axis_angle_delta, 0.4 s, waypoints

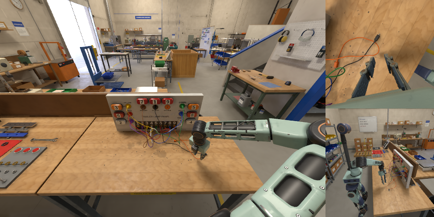R 422 -97 89, 16 -21 -96, -75 -66 1, 35. Base. Head 0 34. Camera 8 135 728, 83 0 -56, 0 -100 0

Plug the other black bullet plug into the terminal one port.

position: 3.7 -1.8 0.6; rotation: -0.36 -0.16 -0.92 34.0; gripper: 3.5
